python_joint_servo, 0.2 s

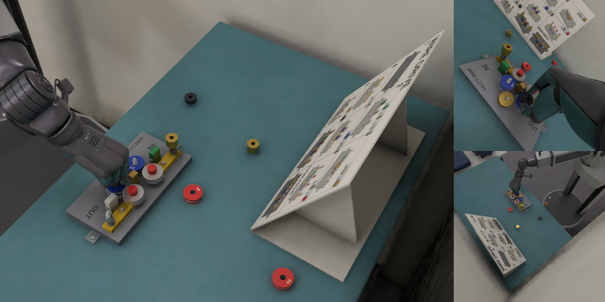R joints 16 81 79 30 -57 -55, 667 -91 60, -2 0 -100, 89 46 -1, 4, tips 15 31 121, 15 68 123, 7 33 70, -8 28 64, -17 31 57. Torso joints 703. Base. Camera 1230 -417 890, -41 48 -77, 75 66 1
arm.servo_j([0.287, 1.407, 0.079, 0.517, -0.991, -0.953])
arm.gripper.move(0.004)
arm.move_thumb(0.015, 0.031, 0.121)
arm.move_index(0.015, 0.068, 0.123)
arm.move_middle(0.007, 0.033, 0.070)
arm.move_ring(-0.008, 0.028, 0.064)
arm.move_little(-0.017, 0.031, 0.057)
torso.move(0.703)
base.move(0.000, 0.000, 0.000)

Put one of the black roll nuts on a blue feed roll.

arm.servo_j([0.204, 1.397, 0.046, 0.164, -0.779, -0.280])
arm.gripper.move(0.000)
arm.move_thumb(0.018, 0.038, 0.119)
arm.move_index(0.016, 0.055, 0.121)
arm.move_ring(-0.009, 0.029, 0.063)
arm.move_little(-0.016, 0.031, 0.057)
